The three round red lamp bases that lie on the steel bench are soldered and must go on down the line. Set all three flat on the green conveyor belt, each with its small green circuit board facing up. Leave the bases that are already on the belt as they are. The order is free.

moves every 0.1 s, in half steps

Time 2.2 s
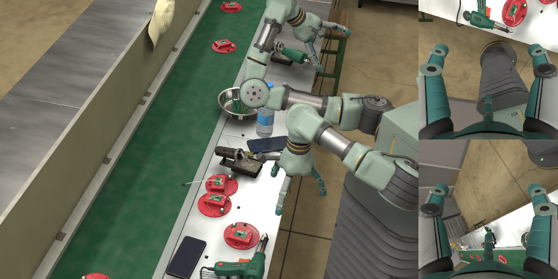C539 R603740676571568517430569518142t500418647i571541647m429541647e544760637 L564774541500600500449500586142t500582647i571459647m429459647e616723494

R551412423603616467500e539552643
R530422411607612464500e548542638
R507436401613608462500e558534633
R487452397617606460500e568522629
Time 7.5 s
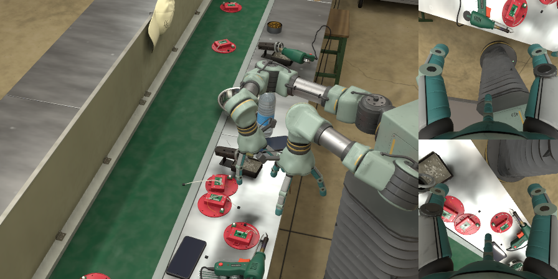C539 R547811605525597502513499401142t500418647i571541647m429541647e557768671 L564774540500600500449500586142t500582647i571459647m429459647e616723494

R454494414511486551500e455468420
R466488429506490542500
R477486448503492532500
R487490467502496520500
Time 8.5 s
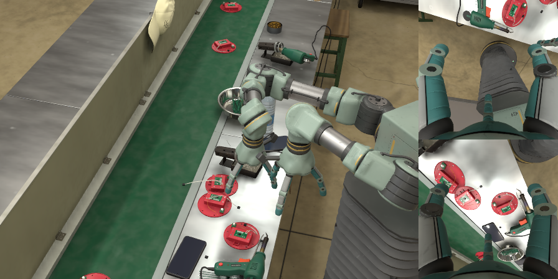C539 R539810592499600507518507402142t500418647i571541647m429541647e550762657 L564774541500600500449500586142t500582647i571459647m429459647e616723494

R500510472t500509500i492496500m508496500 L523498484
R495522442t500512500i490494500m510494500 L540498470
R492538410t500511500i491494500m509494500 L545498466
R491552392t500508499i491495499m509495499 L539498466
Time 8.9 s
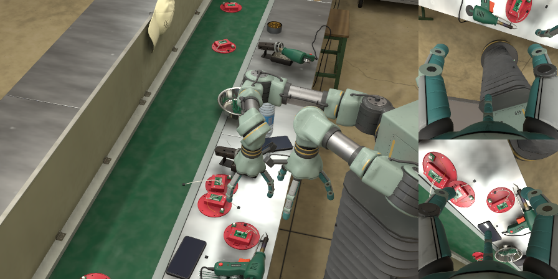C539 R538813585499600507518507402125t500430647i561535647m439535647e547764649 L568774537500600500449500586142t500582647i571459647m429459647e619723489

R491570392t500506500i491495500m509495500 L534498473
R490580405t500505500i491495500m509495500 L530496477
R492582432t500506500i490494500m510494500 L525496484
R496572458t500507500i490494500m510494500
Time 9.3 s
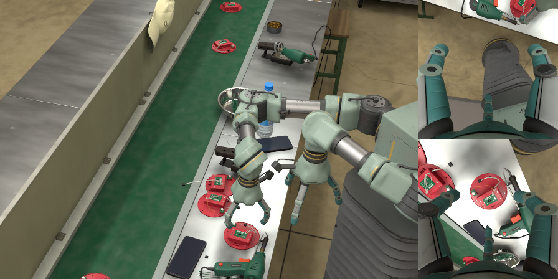C539 R536826568499600508518508402104t500437647i550529647m450529647e543772634 L573774533500600500449500586142t500582647i571459647m429459647e623722484

R500552482t500508500i491495500m509495500
R503530494t500508500i496498500m504498500
R502512500t500508500i497498500m503498500
Rt500508500
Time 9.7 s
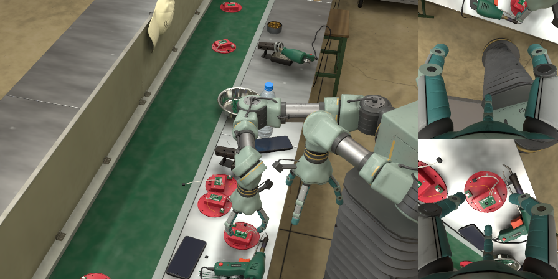C539 R536834566499600507518508402084t500448647i543525647m457525647e543777632 L573774533500600500449500586142t500582647i571459647m429459647e623722483

Rt500502500i492495499m508495499
Rt500502500i499499500m501499500
Rt500506499i493496499m507496499
Rt500502500i503502500m497502500
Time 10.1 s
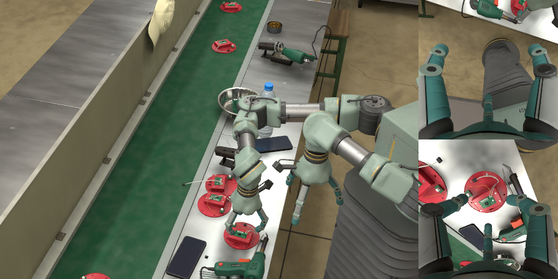C539 R536834566499600507518507402075t500452647i539522646m461522646e543777632 L573774532500600500449500586142t500582647i571459647m429459647e623722483

hold
hold
L506496499
hold
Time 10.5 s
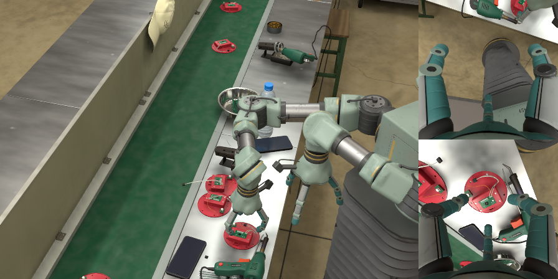C539 R536834566499600507518507402079t500452647i541524646m459524646e543777632 L573774532500600500449500586142t500582647i571459647m429459647e623722483

hold
R502498500
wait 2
R502520500t500505500i496498500m504498500
R502542500
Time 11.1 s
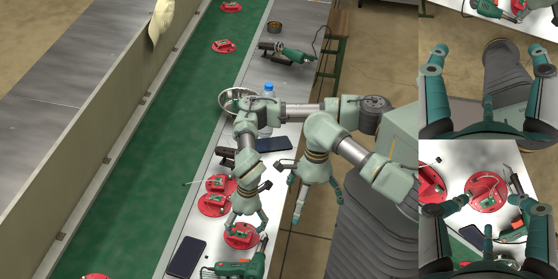C539 R536834566499600507518507402078t500453647i541524646m459524646e543777632 L574774532500600500449500586142t500582647i571459647m429459647e623722483

R504556500t500505500i496497500m504497500
R504552500t500505500i496497500m504497500
R502540500t500505500i496498500m504498500
R502528500t500505500i496498500m504498500
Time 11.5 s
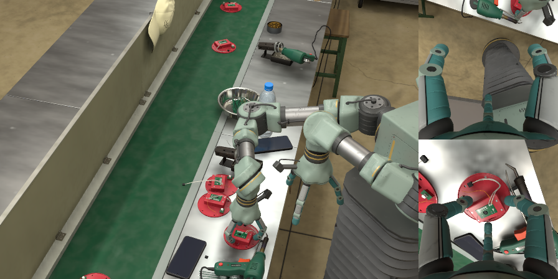C539 R536844566499600507518508402064t500461647i535520646m465520646e544783632 L574774532500600500449500586142t500582647i571459647m429459647e623722483

Rt500505500i496498500m504498500
Rt500505500i496498500m504498500
R504500500t500505500i496498500m504498500
Rt500505500i496498500m504498500
Rt500500499i499499500m500500501
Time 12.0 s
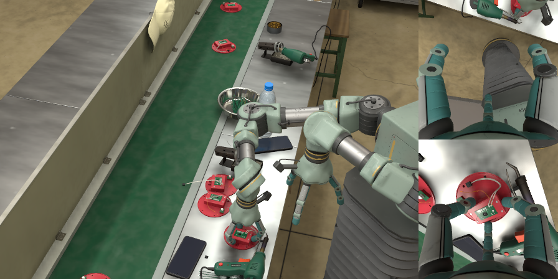C539 R536845566498600507518507402056t500466647i531518647m467519646e544784632 L574774532500600500449500586142t500582647i571459647m429459647e623722483

Rt500506498i494497498m506496498
R504498502t500511496i488493496m513493496
R504492502t500515495i483490494m518490494
R502474500t500513496m515491495
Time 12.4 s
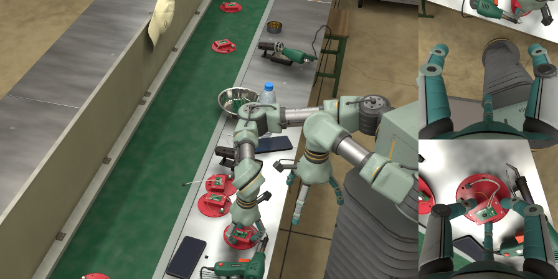C539 R536845566499600507518507402050t500468646i528517646m471518645e544784632 L574774532500600500449500586142t500582647i571459647m429459647e623722483

R502454500i486491495
R502436500
R504428500
R504440500
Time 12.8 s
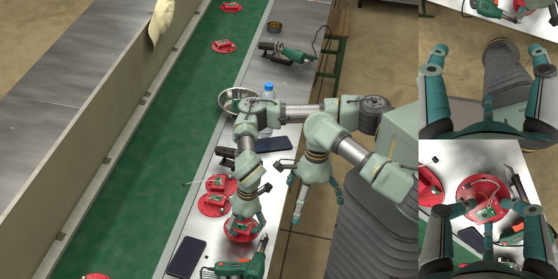C539 R536837566499600507518507402049t500469646i528517646m471517645e544779632 L574774532500600500449500586142t500582647i571459647m429459647e623722483

R502460500
R502480500
hold
hold
hold
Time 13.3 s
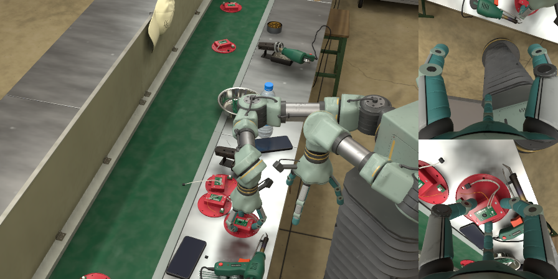C539 R536832567499600507518507402049t500469646i528517646m471517645e543776632 L574774532500600500449500586142t500582647i571459647m429459647e623722483

R475496514500484500500
R450496528500468500500m513490495
R433496538498456500500
R435496536498452500500
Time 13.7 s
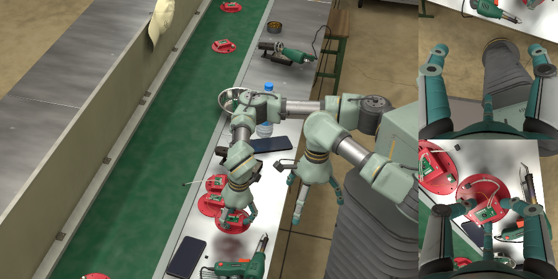C539 R528832571498600507535507406049t500468646i528516646m471517645e544774635 L574774532500600500449500586142t500582647i571459647m429459647e623722483

R439498534498450502500
R443496531500450502500
R443496531500450502500
R443496531500450500500
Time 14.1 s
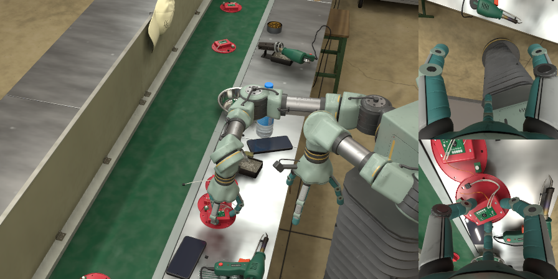C539 R518832576496600505560507420049t500468646i528516646m471517645e544772639 L574774532500600500449500586142t500582647i571459647m429459647e623722483

R443496533500450500500
R443496533500450500500
R443496533498450502500
R445496531498450502500
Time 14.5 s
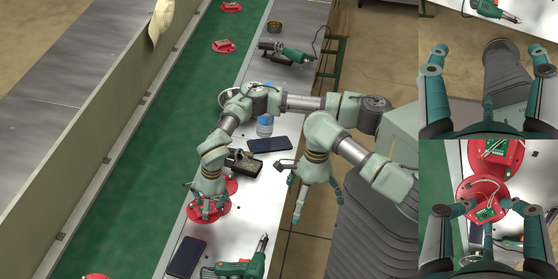C539 R507832582495600503580506441049t500468646i528516646m471517645e545770641 L574774532500600500449500586142t500582647i571459647m429459647e623722483

R443496531498450502500
R443496531500450500500
R443496533500450500500
R443496531500450500500
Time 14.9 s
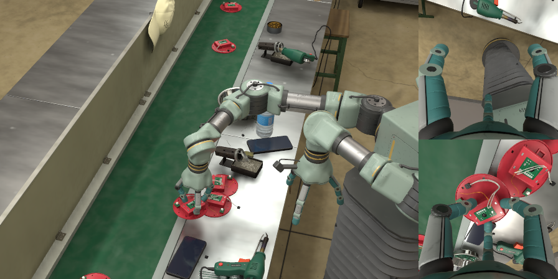C539 R499832586495600502593506463049t500468646i528516646m471517645e545769642 L574774532500600500449500586142t500582647i571459647m429459647e623722483

R443496533500450502500i488490495m513489495
R443496531500450502500
R443498533500450502500
R445500531498450500500
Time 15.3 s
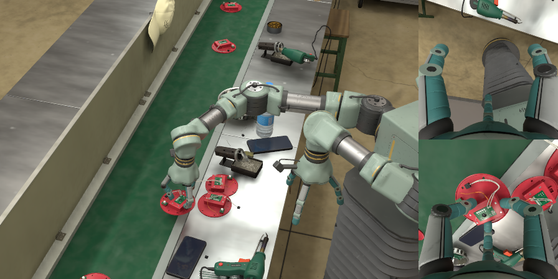C539 R487832592494600500600506494049t500468646i528516646m471517645e544768640 L574774532500600500449500586142t500582647i571459647m429459647e623722483

R445504533498450500500
R447512531500450500500
R447530531500448502500
R450546526500452502500
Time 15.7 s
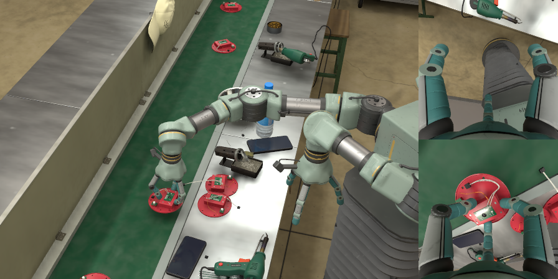C539 R479835597495600497598505519049t500468646i528516646m471517645e543769633 L574774532500600500449500586142t500582647i571459647m429459647e623722483

R466554521500466502500
R481550512
R497538506
R502524502500498502500
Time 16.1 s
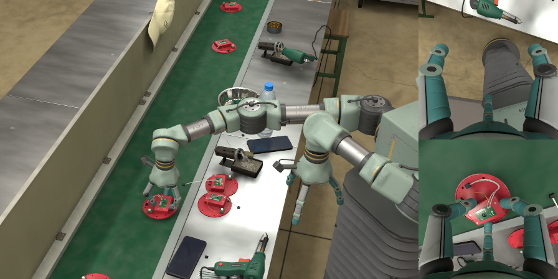C539 R473844600495600497594505534049t500468646i528516646m471517645e543775625 L574774532500600500449500586142t500582647i571459647m429459647e623722483

hold
R506502499
R506498499500500500500
L502498500
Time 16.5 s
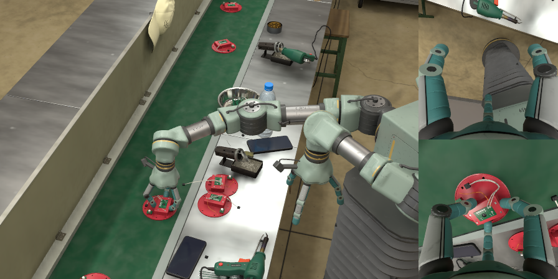C539 R473845600495600497594506534049t500468646i528516645m470517645e543776625 L574774532500600500449500586142t500582647i571459647m429459647e623722483

hold
hold
hold
R501496494500500502500t500506498i494495498m506494498
R495496488501500506500t500500501i499500500m501500500
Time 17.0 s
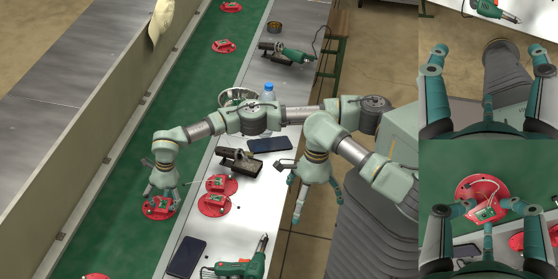C539 R473845599494600497594506534050t500467646i528516646m470517646e543776625 L574774533500600500449500586142t500582647i571459647m429459647e623722483

R493496485501500508500t500499500i501501500m499501500
R495496486501500508500t500498500i503501500m498501500
R492496483499500510500t500498499i502501500m498501500
R488494475495500512500m498500500
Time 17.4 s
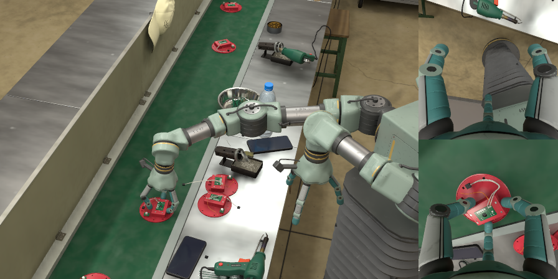C539 R470845597490599497593511534055t500465646i531517646m469519645e543776624 L574774533500600500449500586142t500582647i571459647m429459647e623722483

R481494466493500517500t500499500
R476494458492500521500m497500500
R474494456492500523500
R472494454492500525500
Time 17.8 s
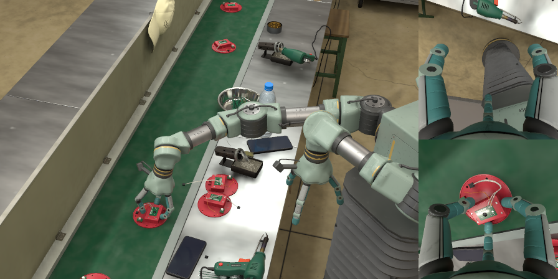C539 R465845590479597492591523533056t500464646i531518646m468519645e543777623 L574774533500600500449500586142t500582647i571459647m429459647e623722483

R470494454492500525500m498499501
R472494454492500525500m498499501
R472494454492500523500
R472494454490500523500
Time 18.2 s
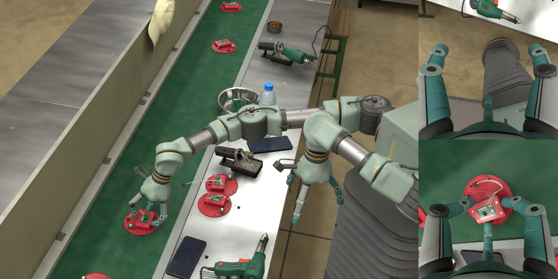C539 R460844583467594488588535532056t500464646i531518646m467518645e543778621 L574774533500600500449500586142t500582647i571459647m429459647e623722483

R472494452490500523500
R472494456492500523500
R479496464494500521500
R486496475495500514500
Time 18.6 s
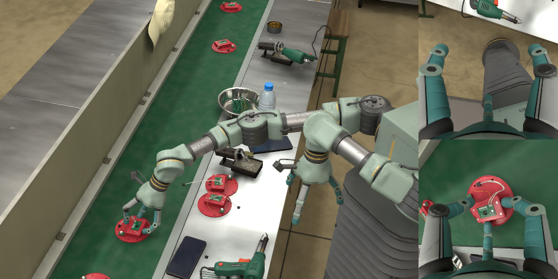C539 R454844575455588483582548530056t500464646i531518646m467518646e543781617 L573774532500600500449500586142t500582647i571459647m429459647e623722483

R495496486
R499496494498500504500
R504496498
hold
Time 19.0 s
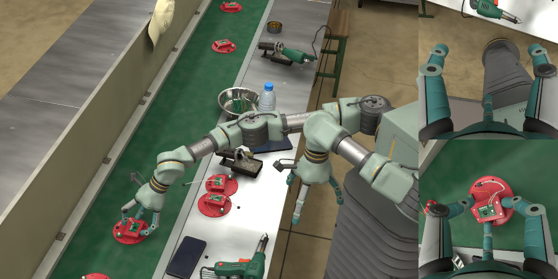C539 R453844574453587482581550530056t500464646i531518646m467518646e543781617 L574774533500600500449500586142t500582647i571459647m429459647e623722483

hold
hold
Rm499501500
hold
R508496499
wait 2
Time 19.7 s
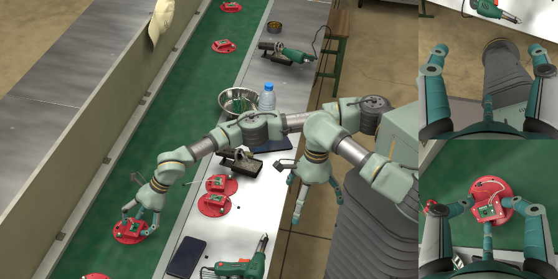C539 R453844574453587482581550530056t500464646i531518646m467518645e543781618 L573774533500600500449500586142t500582647i571459647m429459647e623722483

hold
R508490501t500495500i504502500m496504501
R512482503t500489500i509505500m489508501
R523464508i509506500m487509501
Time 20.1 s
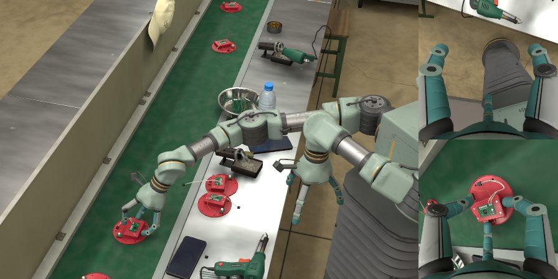C539 R454843574453586482581550530060t500462646i532518646m466519646e543781619 L573774533500600500449500586142t500582647i571459647m429459647e623722483

R535450513500502500500t500493500m491506500
R556440523501510492500i504502501m499500500
R575438534500520482500m503498500
R592450544500528476500
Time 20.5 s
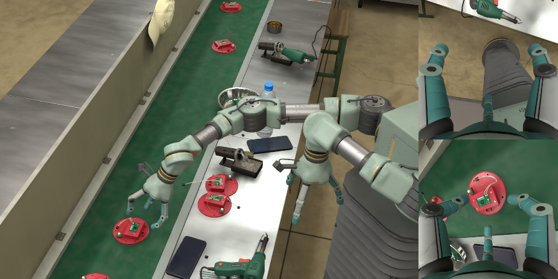C539 R461835577455588485584547526080t500453646i541524647m457525646e543774630 L573774533500600500449500586142t500582647i571459647m429459647e623722483

R601464549500532472500
R605480553500532472500
R605488555500532472500
R605494557501532470500
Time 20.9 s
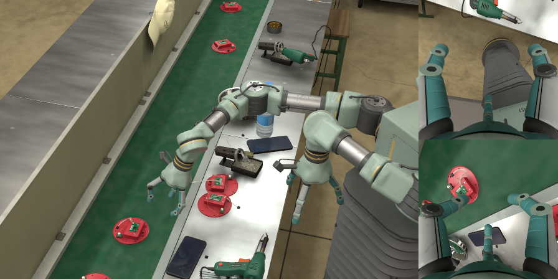C539 R478831586467594491594534510079t500453646i541523647m459524647e545769644 L574774533500600500449500586142t500582647i571459647m429459647e623722483

R603496557501532470500
R603496557501532470500
R603496557500532472500
R605498557500532472500
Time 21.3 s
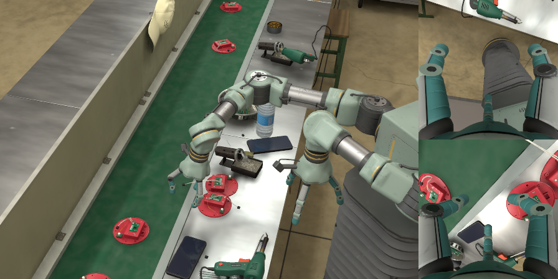C539 R495830596481598496598518492079t500453646i541523647m459524647e549767655 L573774533500600500449500586142t500582647i571459647m429459647e623722483

R601500555500532472500
R591502548501532470500
R574504540502530472500
R550506526500522480500
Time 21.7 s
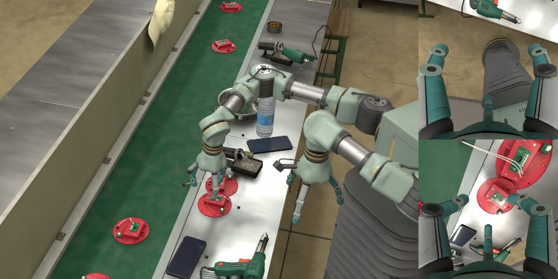C539 R511831605497600498596503474079t500453646i541523647m459524647e553767663 L574774533500600500449500586142t500582647i571459647m429459647e623722483

R527506514
R512504505
hold
hold
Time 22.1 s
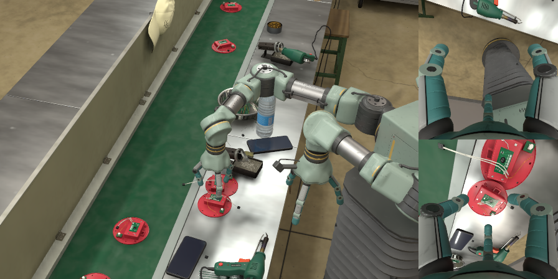C539 R514833606501600498595498469079t500453646i541523647m459524647e554768665 L573774533500600500449500586142t500582647i571459647m429459647e623722483

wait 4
R500496498
hold
hold
R502498500
hold
hold
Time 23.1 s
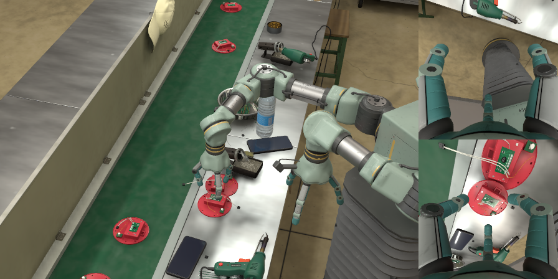C539 R514833606501600498595498469079t500453646i541523647m459524647e554768665 L573774533500600500449500586142t500582647i571459647m429459647e623722483

R502520500t500505500i495498500m504498500
R502542498
R504558498t500505500m504498500
R504556498t500505500i496497500m504497500
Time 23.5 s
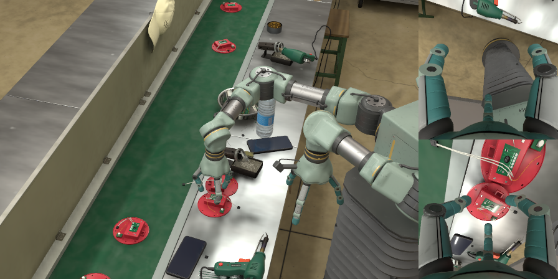C539 R514840606501600498595498469070t500458646i537522647m462522647e554771664 L573774533500600500449500586142t500582647i571459647m429459647e623722483

R504542500t500504500i496497500m504497500
R502528500t500504500i495497500m504497500
Rt500504500i495497500m504498500
R502504500t500504500i495497500m505498500
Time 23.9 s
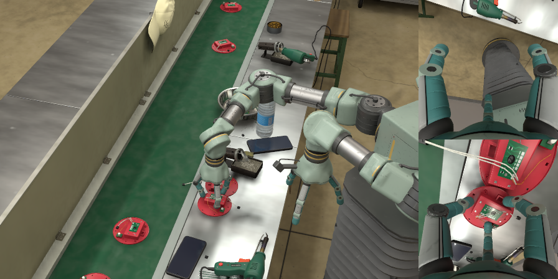C539 R514844606501600498595498469060t500462646i533519647m466519647e553773664 L574774533500600500449500586142t500582647i571459647m429459647e623722483

Rt500504500m505498500
Rt500504500i501500500m505498500
Rt500501500i497498499m503498499
Rt500506498i490494497m509495497
R504498500t500511497i483490495m515491495
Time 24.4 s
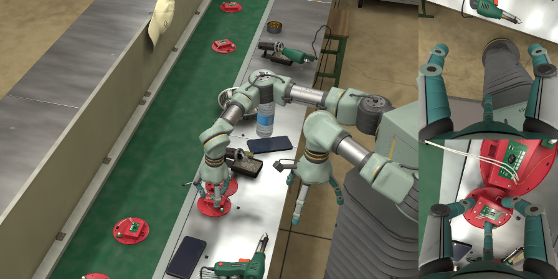C539 R514844606501600498595498469055t500465647i531518646m469518647e553773664 L574774532500600500449500586142t500582647i571459647m429459647e623722483

R504490500t500513496i484491495m517491494
R504474500
R504454500i486493495
R504436500m515491494
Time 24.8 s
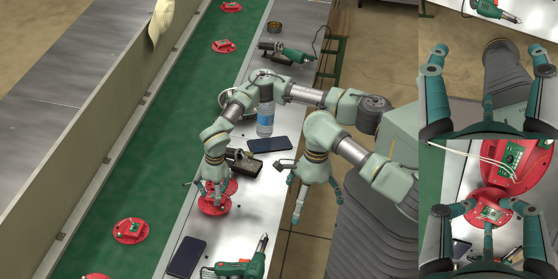C539 R514842606501600498595498469049t500468646i528515646m471517646e553772664 L573774533500600500449500586142t500582647i571459647m429459647e623722483

R502428500
R502440500
R502460500
R502480500
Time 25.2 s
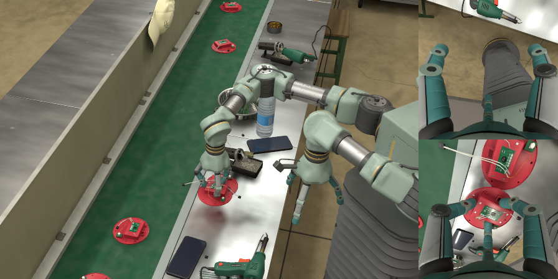C539 R514832606501600498595498469049t500468646i528515646m471516646e554768665 L574774533500600500449500586142t500582647i571459647m429459647e623722483

R502490500
hold
hold
hold
R474496506500516500500e492494483
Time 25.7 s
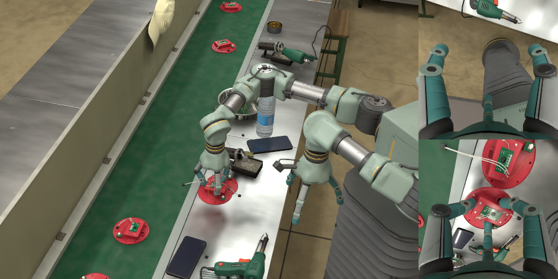C539 R514831606501600498595498469049t500468646i528515646m471516646e554768665 L573774533500600500449500586142t500582647i571459647m429459647e623722483

R447496513500532500500
R435496516500546500500
R443498513500550500500
R457498512500550500500
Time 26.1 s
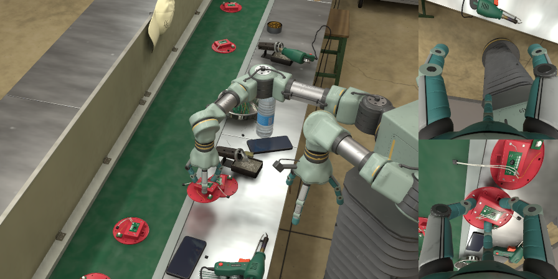C539 R506831608501600498588498452049t500468646i528515646m471516646e552767661 L573774533500600500449500586142t500582647i571459647m429459647e623722483

R461496511500550502500
R463494509500548502500
R463496509500548502500
R463496509500548500500
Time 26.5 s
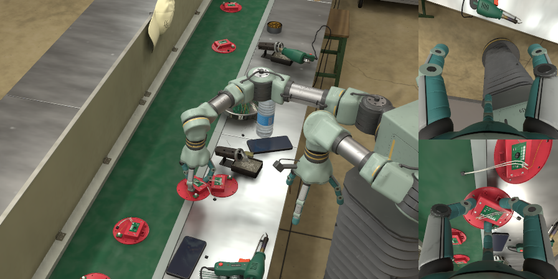C539 R498831610500600498571498429049t500468646i528515646m471516646e550768658 L574774533500600500449500586142t500582647i571459647m429459647e623722483

R463498509500548500500
R463496509500548500500
R463496509500548502500
R463498509500550502500
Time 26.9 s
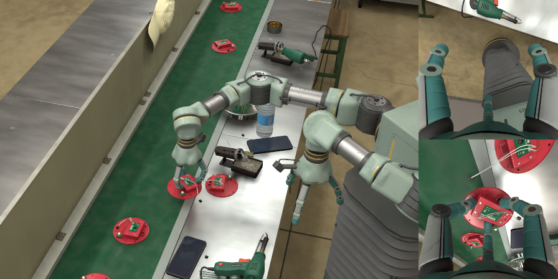C539 R492831611500600498548498413049t500468646i528515646m471516646e549769654 L573774533500600500449500586142t500582647i571459647m429459647e623722483

R465500509500550502500
R465502509500548500500
R465502509500548500500
R465506509500548500500
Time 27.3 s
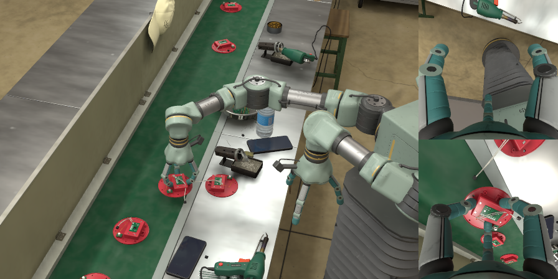C539 R484832613499600498518498402049t500468646i528515646m471516646e547770649 L573774533500600500449500586142t500582647i571459647m429459647e623722483

R465512509500548502500
R459530510500548502500i486494496m515491495
R457546510498546502500
R466554507498534500500
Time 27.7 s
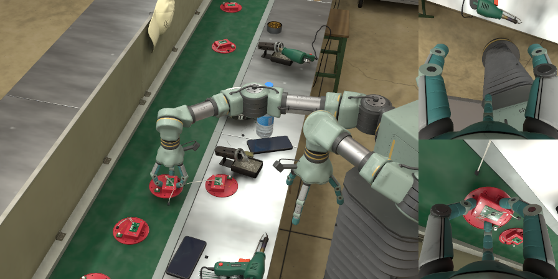C539 R478835615499600498494498400049t500468646i528515646m471516646e545773640 L574774533500600500449500586142t500582647i571459647m429459647e623722483

R482552506
R496538502
R504524500
R506512501
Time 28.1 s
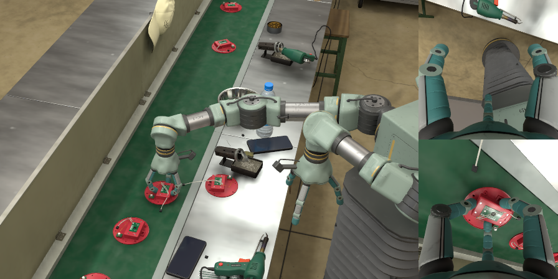C539 R474844616499600497482497402049t500468646i527516646m470516646e544777634 L573774532500600500449500586142t500582647i571459647m429459647e623722483

R506502499
hold
hold
R500500496503500506500t500508498i490494497m512495497
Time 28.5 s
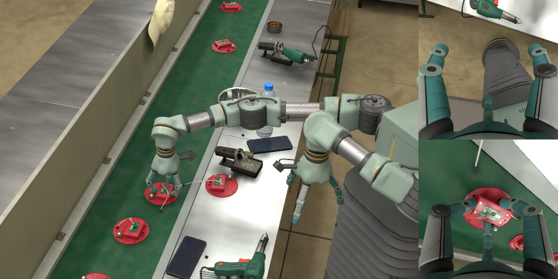C539 R474845616498600497483496402049t500468646i527516646m470515646e544778634 L574774533500600500449500586142t500582647i571459647m429459647e623722483

R495498494501500512500t500503499i496498499m504498499
R492498495501500514500t500499500i500501500m499500500
R490498499499500512500t500498500i501502500m498501500
R484498503499500510500t500497500i502503500m497502500
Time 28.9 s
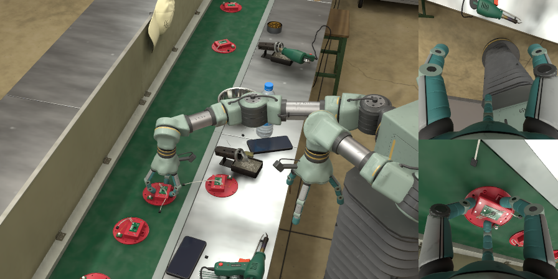C539 R472845615492600496483495402053t500465646i530515645m469516646e544778637 L574774533500600500449500586142t500582647i571459647m429459647e623722483

R479498508497500512500
R471498513495500514500t500499500m499501500
R467498517495500516500i498502501
R469498517495500516500i497502501
